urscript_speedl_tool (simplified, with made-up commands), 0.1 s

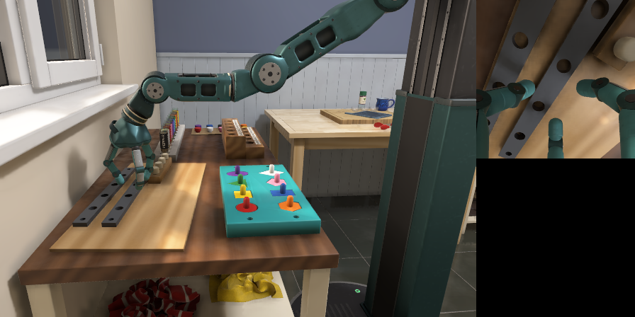R -261 307 772, 0 100 0, 100 0 2, 55, tips 0 -36 152, 31 18 152, -31 18 153. Base. Camera 1154, 0 31 95, 100 -1 0

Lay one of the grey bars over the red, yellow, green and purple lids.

speedl(in_tool([0.002, -0.002, 0.072, 0.00, 0.00, 0.00]), a=5)
rq_move(160)
set_thumb([0.000, 0.000, 0.000])
set_index([0.000, 0.000, 0.000])
set_middle([0.000, 0.000, 0.000])
set_base([0.000, 0.000, 0.00])
